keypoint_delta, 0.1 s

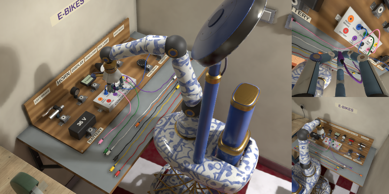R -173 1205 1222, 4 99 13, 42 -13 90, 8, tips 0 -15 145, 11 7 145, -8 4 144. Base. Camera 1387, -1 72 69, 100 1 0

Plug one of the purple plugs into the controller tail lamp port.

R486509546514496527506495512t500514493i483489488m516491489 B500500500
